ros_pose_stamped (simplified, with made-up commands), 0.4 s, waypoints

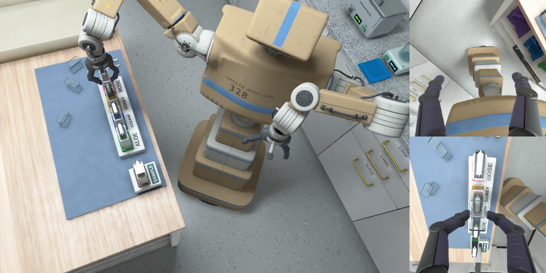R 189 -552 241, -1 0 -100, -65 76 1, 25, tips 0 -20 146, 0 22 146. L 270 84 310, 0 0 -100, 0 -100 0, 126, tips 0 75 146, 0 -74 147. Base. Camera 725 -76 1269, -40 -4 -91, -32 94 10
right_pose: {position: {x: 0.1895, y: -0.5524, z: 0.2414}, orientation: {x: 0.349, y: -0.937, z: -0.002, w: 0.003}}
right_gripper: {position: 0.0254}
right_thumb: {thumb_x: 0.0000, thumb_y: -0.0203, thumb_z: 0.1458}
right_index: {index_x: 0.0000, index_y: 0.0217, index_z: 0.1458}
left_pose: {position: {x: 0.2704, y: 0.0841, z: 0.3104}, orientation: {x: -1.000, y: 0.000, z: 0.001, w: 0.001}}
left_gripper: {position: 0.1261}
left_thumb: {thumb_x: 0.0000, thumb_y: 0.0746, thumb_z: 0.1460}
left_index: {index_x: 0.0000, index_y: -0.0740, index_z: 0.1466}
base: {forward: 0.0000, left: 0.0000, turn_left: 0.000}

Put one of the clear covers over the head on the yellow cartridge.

right_pose: {position: {x: 0.1907, y: -0.5525, z: 0.2319}, orientation: {x: 0.357, y: -0.934, z: 0.004, w: 0.003}}
right_gripper: {position: 0.0105}
right_thumb: {thumb_x: 0.0000, thumb_y: -0.0085, thumb_z: 0.1410}
right_index: {index_x: 0.0000, index_y: 0.0034, index_z: 0.1390}
left_pose: {position: {x: 0.2701, y: 0.0842, z: 0.3105}, orientation: {x: -1.000, y: 0.000, z: 0.001, w: 0.001}}
